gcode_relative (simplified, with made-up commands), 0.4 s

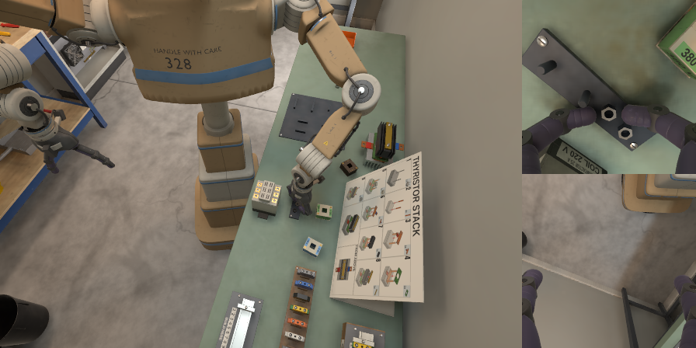R 314 -354 290, 0 0 -100, 0 100 0, 126, tips 0 -74 146, 0 74 147. L 370 263 3, -1 0 -100, 91 41 -1, 22, tips 0 19 130, 0 -19 131. Base. Camera 773 87 918, -51 6 -86, 12 99 -1

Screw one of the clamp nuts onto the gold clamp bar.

T2 G91 G1 X0.0 Y0.0 Z0.0 A0.0 B0.0 C0.0 S11.4
T2 M100 (thumb) 0.0 -5.0 -0.1
T2 M100 (index) 0.0 5.3 -0.1
